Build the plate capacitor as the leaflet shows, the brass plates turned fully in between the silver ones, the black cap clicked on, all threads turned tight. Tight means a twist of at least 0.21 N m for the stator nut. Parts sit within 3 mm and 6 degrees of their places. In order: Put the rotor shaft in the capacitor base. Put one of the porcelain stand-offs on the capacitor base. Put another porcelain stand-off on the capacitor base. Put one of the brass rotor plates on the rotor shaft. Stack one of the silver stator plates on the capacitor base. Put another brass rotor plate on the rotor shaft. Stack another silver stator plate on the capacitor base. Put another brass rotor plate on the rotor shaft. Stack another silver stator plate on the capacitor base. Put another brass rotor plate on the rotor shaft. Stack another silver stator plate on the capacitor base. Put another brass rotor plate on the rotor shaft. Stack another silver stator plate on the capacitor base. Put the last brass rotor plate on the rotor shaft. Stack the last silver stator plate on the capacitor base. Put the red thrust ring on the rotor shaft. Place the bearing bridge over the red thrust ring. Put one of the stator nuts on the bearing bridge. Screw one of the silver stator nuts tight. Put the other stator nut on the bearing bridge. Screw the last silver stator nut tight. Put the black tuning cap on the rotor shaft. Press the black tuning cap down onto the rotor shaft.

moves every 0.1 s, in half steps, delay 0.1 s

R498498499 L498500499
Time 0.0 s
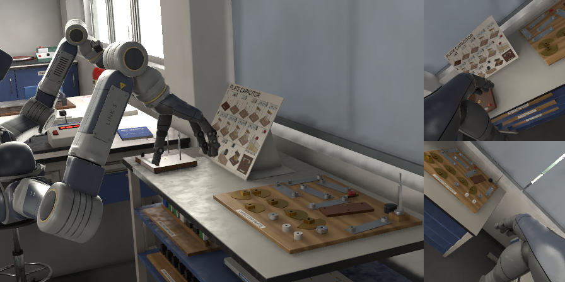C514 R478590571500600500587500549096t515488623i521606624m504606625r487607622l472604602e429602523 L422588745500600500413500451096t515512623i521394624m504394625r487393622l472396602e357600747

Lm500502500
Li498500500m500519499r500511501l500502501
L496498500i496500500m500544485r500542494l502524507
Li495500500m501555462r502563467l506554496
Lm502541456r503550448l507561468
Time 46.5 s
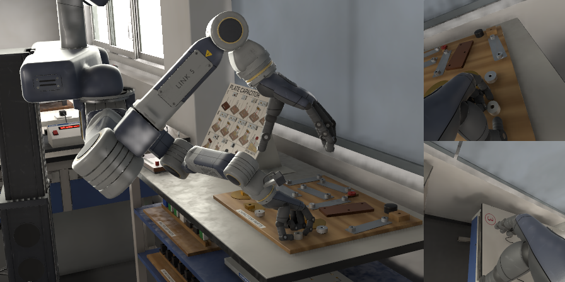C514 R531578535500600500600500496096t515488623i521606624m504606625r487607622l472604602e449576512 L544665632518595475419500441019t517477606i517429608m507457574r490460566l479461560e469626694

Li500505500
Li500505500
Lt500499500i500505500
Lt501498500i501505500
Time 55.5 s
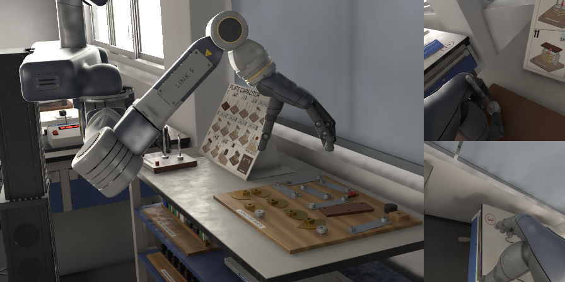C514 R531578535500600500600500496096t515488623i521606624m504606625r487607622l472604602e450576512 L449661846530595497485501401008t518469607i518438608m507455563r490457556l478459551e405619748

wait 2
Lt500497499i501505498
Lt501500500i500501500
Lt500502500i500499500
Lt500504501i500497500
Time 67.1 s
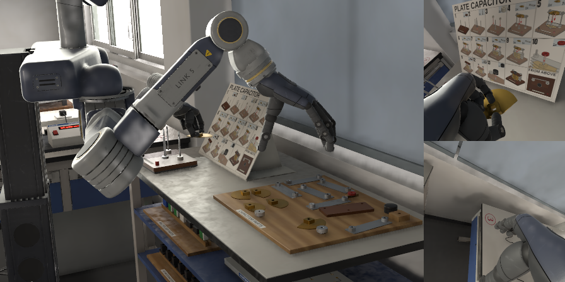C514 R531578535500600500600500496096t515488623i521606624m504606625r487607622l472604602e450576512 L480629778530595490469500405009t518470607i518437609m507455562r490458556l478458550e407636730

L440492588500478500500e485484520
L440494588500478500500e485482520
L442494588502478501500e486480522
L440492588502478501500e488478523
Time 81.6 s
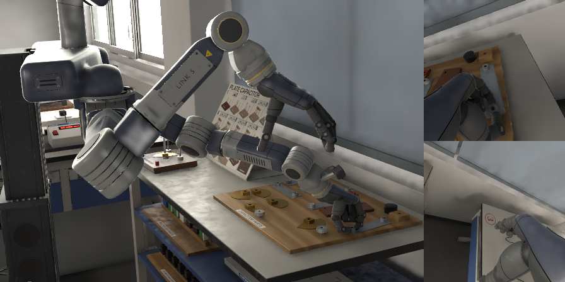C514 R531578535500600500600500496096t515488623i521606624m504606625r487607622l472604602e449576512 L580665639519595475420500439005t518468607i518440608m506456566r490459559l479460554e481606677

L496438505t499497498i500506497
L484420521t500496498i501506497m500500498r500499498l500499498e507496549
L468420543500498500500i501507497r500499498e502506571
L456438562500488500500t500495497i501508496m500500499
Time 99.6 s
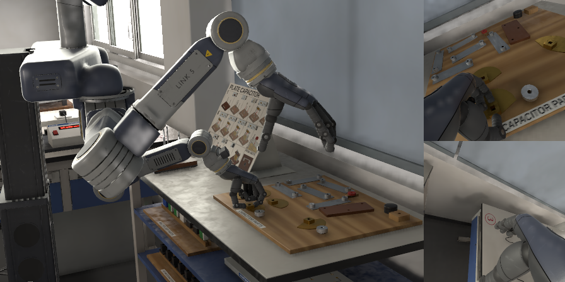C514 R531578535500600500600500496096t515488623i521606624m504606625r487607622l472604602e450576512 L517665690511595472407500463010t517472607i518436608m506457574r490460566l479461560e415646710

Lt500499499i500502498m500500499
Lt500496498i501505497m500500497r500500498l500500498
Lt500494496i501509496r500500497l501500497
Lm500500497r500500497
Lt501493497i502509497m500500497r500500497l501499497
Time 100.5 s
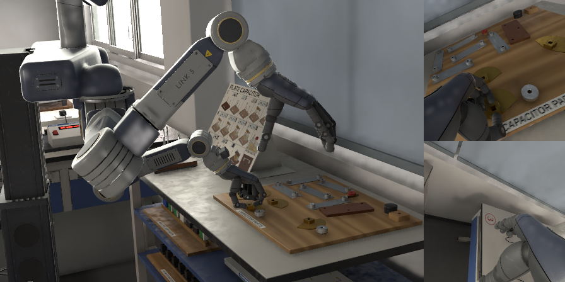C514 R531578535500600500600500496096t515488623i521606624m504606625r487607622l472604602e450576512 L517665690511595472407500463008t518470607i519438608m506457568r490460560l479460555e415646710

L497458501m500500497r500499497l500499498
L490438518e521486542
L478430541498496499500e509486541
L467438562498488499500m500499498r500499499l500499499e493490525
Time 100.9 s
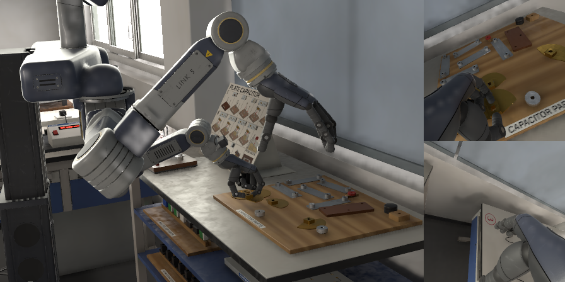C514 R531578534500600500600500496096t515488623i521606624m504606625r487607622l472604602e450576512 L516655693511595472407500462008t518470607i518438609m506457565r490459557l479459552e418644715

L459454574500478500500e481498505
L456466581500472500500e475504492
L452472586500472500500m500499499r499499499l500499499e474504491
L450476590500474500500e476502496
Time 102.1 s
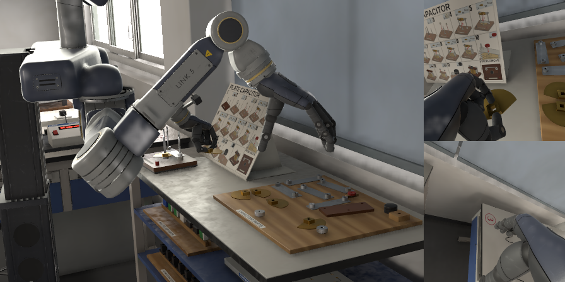C514 R531578535500600500600500496096t515488623i521606624m504606625r487607622l472604602e450576512 L488636749525595482441500419009t518470607i518438609m506455562r490458556l478458551e406642719

L451482592502474501500e483482530
L451482592502476501500
L450484591500474500500
L450486590500474500500
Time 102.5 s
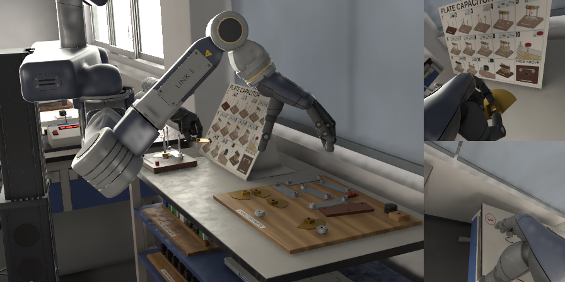C514 R531578535500600500600500496096t515488623i521606624m504606625r487607622l472604602e450576512 L478632770528595487458500409009t518470607i518438609m506455562r490458556l478458551e402638726

L450486590502474501500e485478529
L450488591502474501500e485476530
L450490591500474500500t499493496r500499500e490478528
L452492590500474500500e493476527
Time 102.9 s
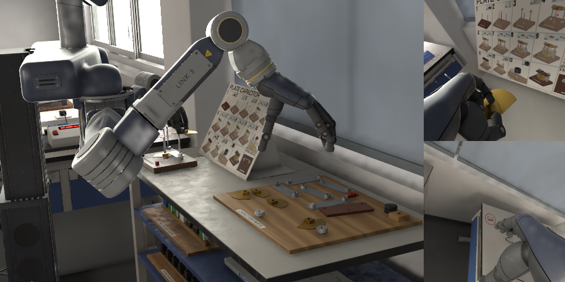C514 R531578535500600500600500496096t515488623i521606624m504606625r487607622l472604602e450576512 L467629790529595492477500403009t518470607i518438609m506455562r490458556l478458551e400633732

L452492590502474501500e493474527
L450492590503474499500e494474528
L450492590503472499500
L455494585502472501500
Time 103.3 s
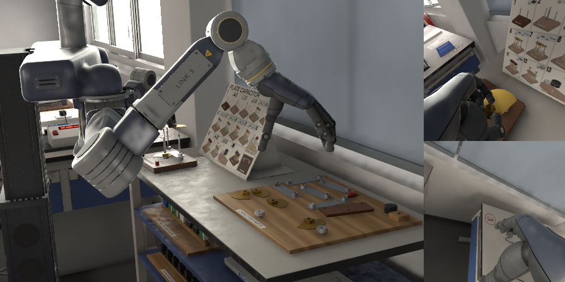C514 R531578535500600500600500496096t515488623i521606624m504606625r487607622l472604602e450576512 L457628811531595498496500400009t517470607i518438609m506455562r490457556l478458551e398628738

L461500575500474500500
L465512561500480500500
L474524545502490501500
L484524528
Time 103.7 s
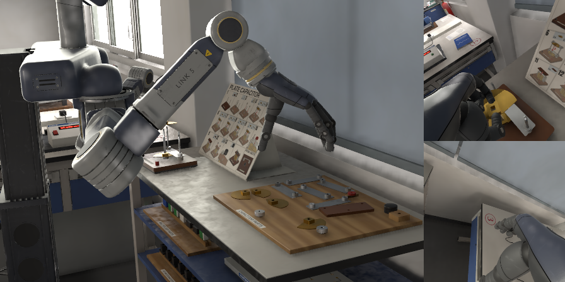C514 R531578535500600500600500496096t515488623i521606624m504606625r487607622l472604602e450576512 L449629827530595503513499401009t517470607i518438609m506455562r490457556l478458551e399623743

L493512510
L497502501
hold
hold
hold
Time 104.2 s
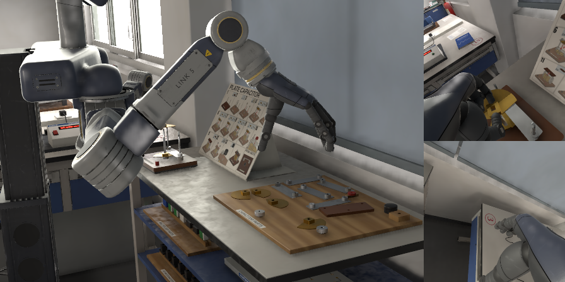C514 R531578535500600500600500496096t515488623i521606624m504606625r487607622l472604602e450576512 L448632829530595504513500401009t517470607i518438609m506455562r490457556l478458551e399623743

hold
L500498496
Le494498499
hold
hold
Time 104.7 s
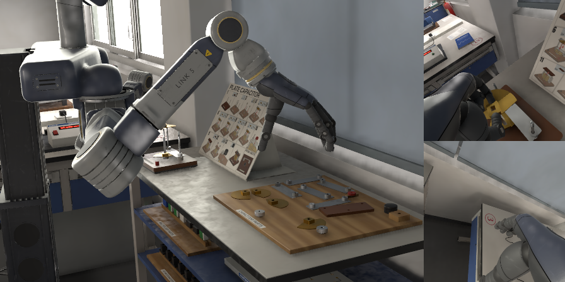C514 R531578535500600500600500496096t515488623i521606624m504606625r487607622l472604602e450576512 L448632829530595504513500401009t517470607i518438609m506455562r490457556l478458551e399623743

hold
L496500500503498499500
L496502500504496500500
L496502500504496500500
L496500500504496500500
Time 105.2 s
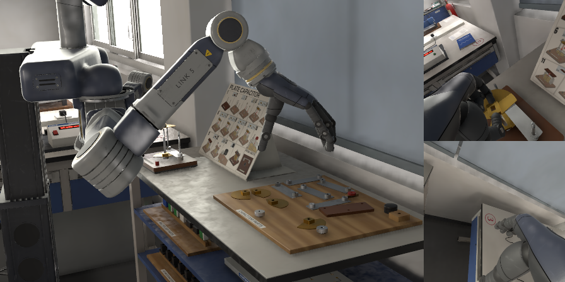C514 R531578535500600500600500496096t515488623i521606624m504606625r487607622l472604602e450576512 L448632829530595506515501401009t517470607i518438609m506455562r490457556l478458551e398623743

L498504499
L498512499
L498518499
L496520498
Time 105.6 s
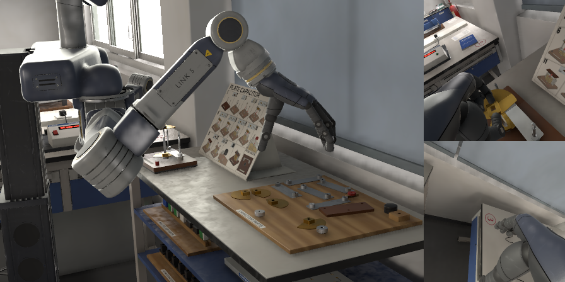C514 R531578535500600500600500496096t515488623i521606624m504606625r487607622l472604602e450576512 L448634829530595508516503401009t517470607i518438609m506455562r490457556l478458551e399625741

L498524499
L498528499
L499526497
L498518499
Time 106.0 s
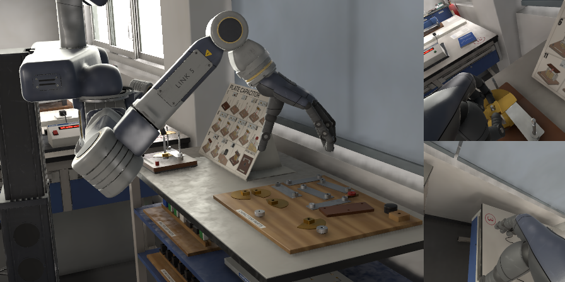C514 R531578535500600500600500496096t515488623i521606624m504606625r487607622l472604602e450576512 L448639829530595508516503401009t517470607i518438609m506455562r490457556l478458551e399627739

L498514499
L498512499
hold
hold
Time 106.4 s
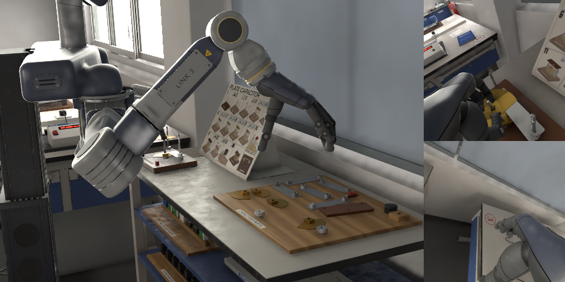C514 R531578535500600500600500496096t515488623i521606624m504606625r487607622l472604602e450576512 L448643829530595508516503401009t517470607i518438609m506455562r490457556l478458551e399629737

hold
L498508499500508500500
L498518499500516500500
L497524501500524500500t500494497i502510494
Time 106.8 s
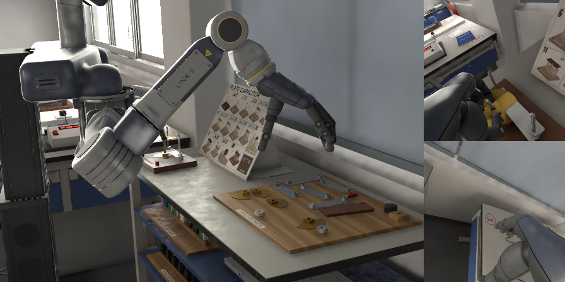C514 R531578535500600500600500496096t515488623i521606624m504606625r487607622l472604602e450576512 L448644829530595507514503401009t517470607i518438609m506455562r490457556l478458551e399629737

L498526499500530500500e484496497
L498526499501534498500e485496500
L497528501501534498500e497500501
L498526499500534500500e507500503
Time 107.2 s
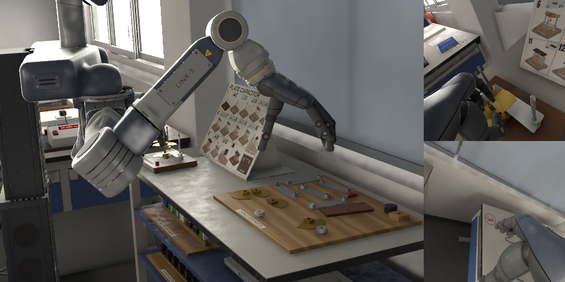C514 R531578535500600500600500496096t515488623i521606624m504606625r487607622l472604602e450576512 L448650829531595501492503400009t518470607i518438608m506455562r490457556l478458551e396629736

L500522500500536500500e506494507
L500516500500536500500
L498512499500534500500
L498508499501534498500
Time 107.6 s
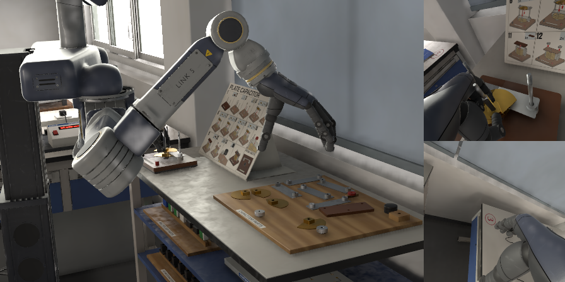C514 R531578535500600500600500496096t515488623i521606624m504606625r487607622l472604602e450576512 L448655829530595492466503406009t518470607i518438608m506455562r490457556l478458551e397627738

L498502499501534498500
L498500499500534500500
L501498498500534500500
L501498498500528500500
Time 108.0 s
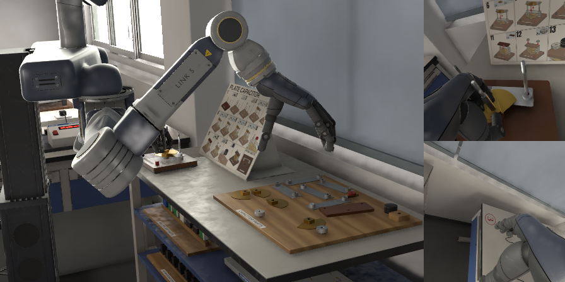C514 R531578535500600500600500496096t515488623i521606624m504606625r487607622l472604602e450576512 L448656829527595485444503418009t518470607i518438608m506455562r490457556l478458551e398622743

L498498499501518498500
L498498499501510498500
L499498497500502500500
L499498497502490501500
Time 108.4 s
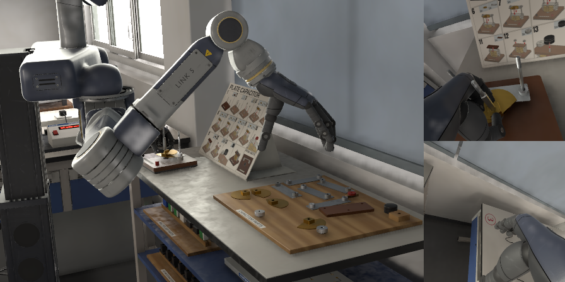C514 R531578535500600500600500496096t515488623i521606624m504606625r487607622l472604602e450576512 L448656829525595481432503427009t518470607i518438608m506455562r490457556l478458551e399618747

L498498499502480501500
L498498499500484500500
hold
hold
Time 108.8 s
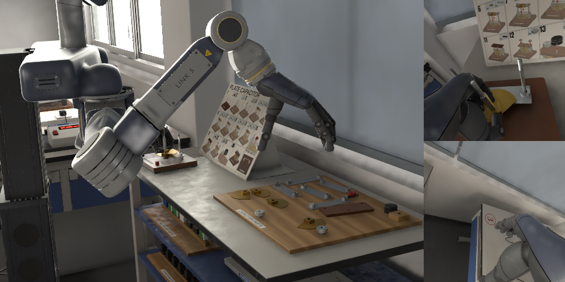C514 R531578535500600500600500496096t515488623i521606624m504606625r487607622l472604602e450576512 L448656829526595483439503421009t518470607i518438608m506455562r490457556l478458551e398621744

Lt499495498i501508496
Lt500498499i501503499
Lt500501500i500499500
Lt500503500i500498500
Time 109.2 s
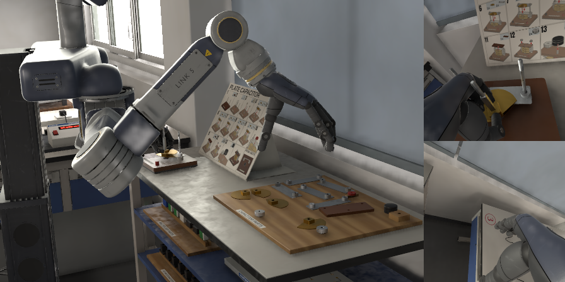C514 R531578535500600500600500496096t515488623i521606624m504606625r487607622l472604602e450576512 L448656829526595483439503421009t517470607i518437609m506455562r490457556l478458551e398621744

Lt500504501i499497500
Lt500505501i500496499
Lt500503499i500495499m500501505r500502504l501502503
Li500496499m500502507r500501503l501503504
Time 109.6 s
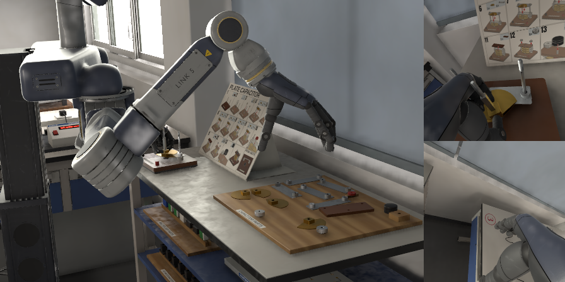C514 R531578535500600500600500496096t515488623i521606624m504606625r487607622l472604602e450576512 L448656829526595483439503421016t517475608i517433608m506455562r490457556l478458551e398621744

Lm500501508r500502507l500501503
Lm500500506r500500504l500501502
Lm500500505r500500504l501502503
Lr500500502l501502503
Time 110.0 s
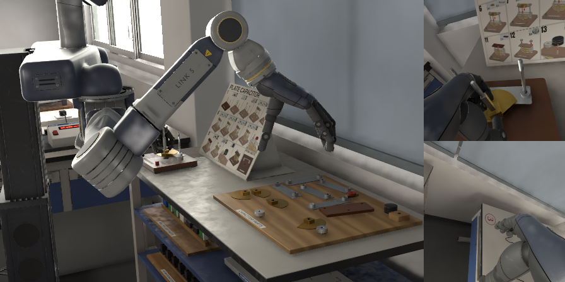C514 R531578535500600500600500496096t515488623i521606624m504606625r487607622l472604602e450576512 L448656829526595483439503421017t517476606i517430608m506456572r490459563l478460555e398621744

L498494499r500500502
L498468499r500500502l500500502
L498438499e486482512
L496412498r500501501l500499501
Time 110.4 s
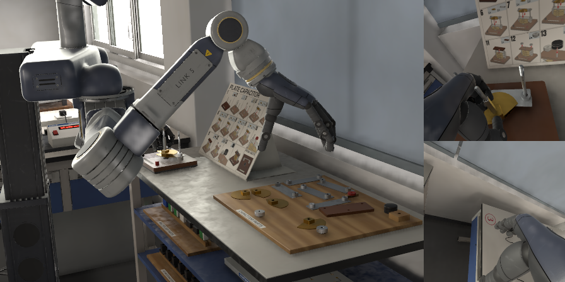C514 R531578535500600500600500496096t515488623i521606624m504606625r487607622l472604602e450576512 L448652829527595484439503421017t517476606i517430608m506457574r490459565l479462558e398621745

L501398494l500499501
L517404477
L533426458500502500500
L550458435498504499500
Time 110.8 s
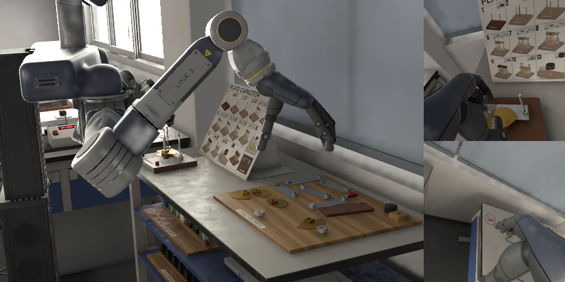C514 R531578535500600500600500496096t515488623i521606624m504606625r487607622l472604602e450576512 L450632826526595484439504421017t517476606i517430608m506457574r490460566l478461559e396616748

L563486420498504499500e503530477
L568500414500504500500e507534475
L566504413499504502500e513534475
L568506414497504501500e518532477
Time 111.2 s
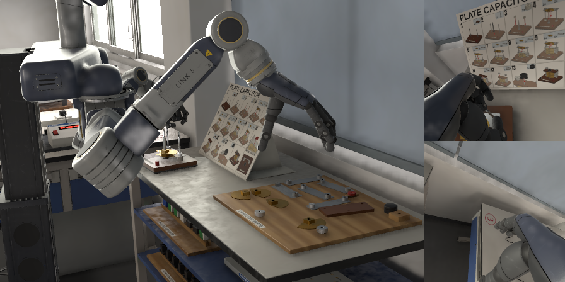C514 R531578535500600500600500496096t515488623i521606624m504606625r487607622l472604602e450576512 L464629808525595483437503423017t517476606i517430608m506457574r490460566l478461559e397621744

L568506414498504499500e520528478
L568508414498504499500e522526479
L568508414e523524482
L567508416500504500500
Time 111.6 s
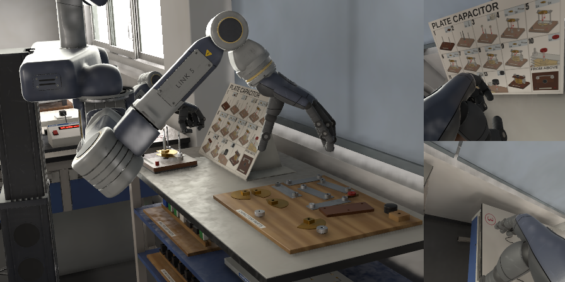C514 R531578535500600500600500496096t515488623i521606624m504606625r487607622l472604602e450576512 L479630789525595482435502424017t517476606i517430608m506457574r490460566l478461559e401628739

L567508416500504500500
L567510416498504499500
L567510416498504499500
L567510416500504500500e533506495
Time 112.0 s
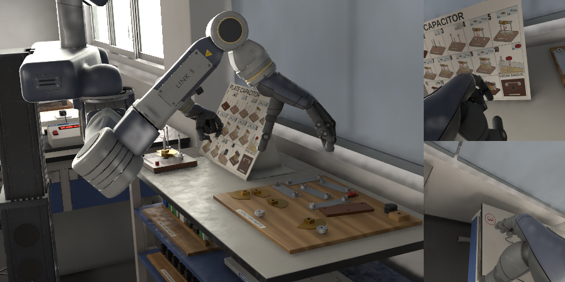C514 R531578535500600500600500496096t515488623i521606624m504606625r487607622l472604602e450576512 L494633770524595481433502426017t517476606i517430608m506457574r490460566l478461559e407632735

L567512416500504500500e534502497
L567514416e540502498
L567514416500504500500
L567514416
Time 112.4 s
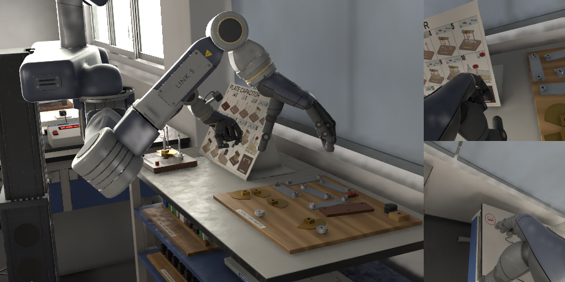C514 R531578535500600500600500496096t515488623i521606624m504606625r487607622l472604602e450576512 L510636751524595480431502427017t517476606i517430608m506457574r490460566l478461559e415634734

L565516415497502501500
L565518415497504501500e553494499
L566518417500504500500e554490497
L566520417e558490492
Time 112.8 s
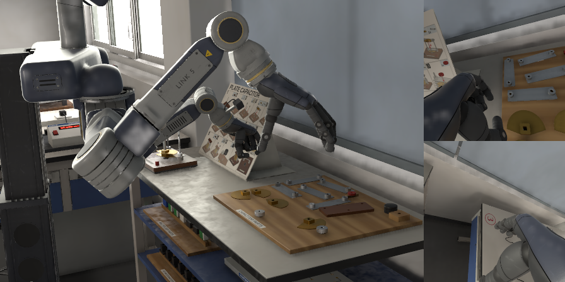C514 R531578535500600500600500496096t515488623i521606624m504606625r487607622l472604602e450576512 L524639732522595479429500430017t517476606i517430608m506457574r490460566l478461559e426633733

L566520417501504498500e561490489
L566522417e563488486
L564522417498504499500e566484483
L564520417e569482477
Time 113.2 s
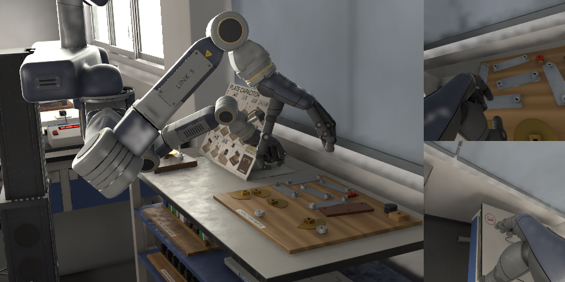C514 R531578535500600500600500496096t515488623i521606624m504606625r487607622l472604602e449576512 L539644714521595478427501431017t517476606i517430608m506457574r490460566l478461559e440631731

L564522419500502500500e569480471
L564526419500504500500e565478465
L561532424e558480462
L545540446e540490467
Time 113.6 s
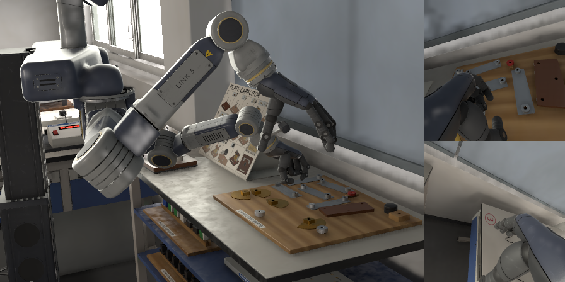C514 R531578535500600500600500496096t515488623i521606624m504606625r487607622l472604602e449576512 L554650695520595477426500433017t517476606i517430608m506457574r490460566l478461559e455626725

L526544465499502497500
L510528487
hold
L497500503500500500500
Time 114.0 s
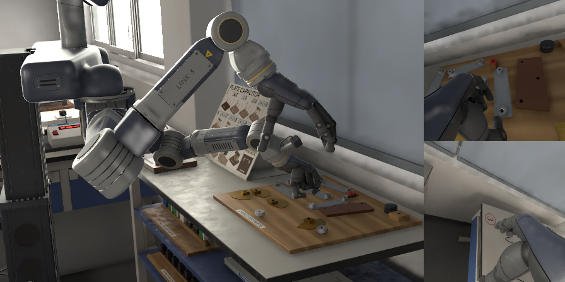C514 R531578534500600500600500496096t515488623i521606624m504606625r487607622l472604602e449576512 L560657688521595477425500434017t517476606i517430608m506457574r490460566l478461559e460625719

hold
L498502499
L505512493
L509526489
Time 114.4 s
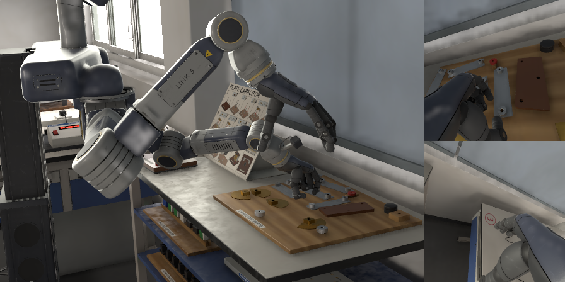C514 R531578534500600500600500496096t515488623i521606624m504606625r487607622l472604602e449576512 L560658688520595477425500434017t517476606i517430608m506457574r490460566l478461559e460625719

L508532491
L502532496
L498518499
hold
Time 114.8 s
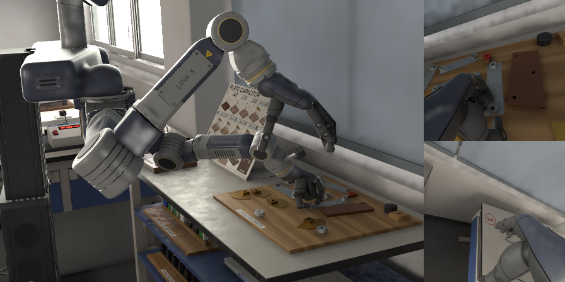C514 R531578534500600500600500496096t515488623i521606624m504606625r487607622l472604602e449576512 L561665686520595477425500434017t517476606i517430608m506457574r490460566l478461559e461626717

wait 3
L498500504
hold
L497498503
L497498503
hold
hold
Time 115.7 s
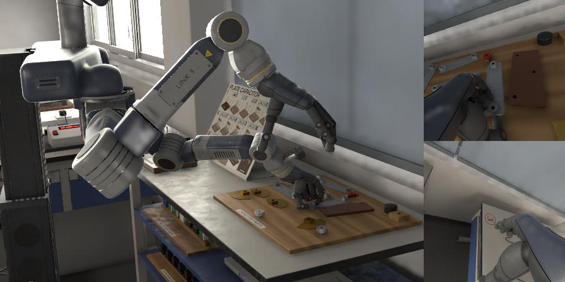C514 R531578535500600500600500496096t515488623i521606624m504606625r487607622l472604602e449576512 L562665686520595477425500434017t517476606i517430607m506457574r490460566l478461559e460627716

Lt500495500i500505500
hold
Li500505500
Li500505500
Lt500499500i500505500
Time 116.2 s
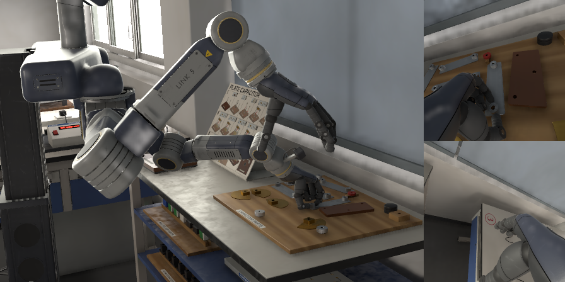C514 R531578535500600500600500496096t515488623i521606624m504606625r487607622l472604602e449576512 L562665686520595477425500434011t517471606i517435608m506457574r490460566l478461559e460627716

Lt500498500i500505500
Lt500497500i500505500
Lt500496500i500505500
Lt500500499i500501499
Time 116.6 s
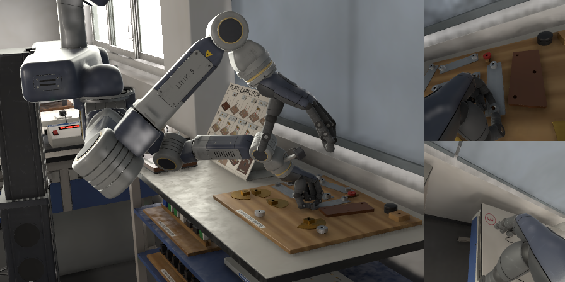C514 R531578535500600500600500496096t515488623i521606624m504606625r487607622l472604602e449576512 L562665687520595477425500434005t517469607i518440609m506457574r490460566l478461559e460627716

Lt501497498i501504497m500500498r500500498l501500499
Lt501494497i501507496m500500497r500500497l501500497
Lt501493497m500500497r500500497
Lt500493497i501508496m500500497r500500497l501500497
Lt500493497m500500497r500500497
Lm500500497r500500497l501499498
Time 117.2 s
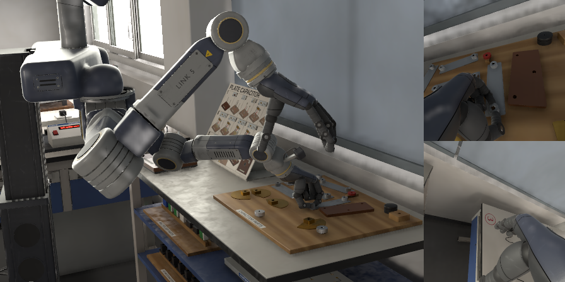C514 R531578535500600500600500496096t515488623i521606624m504606625r487607622l472604602e449576512 L562665686520595477425500434004t518468606i518440608m506457570r490460563l479461556e460627716

Li502509496m500500497r500500497l500500498
hold
L497482501m500500497r500499497l500500498
L497452501
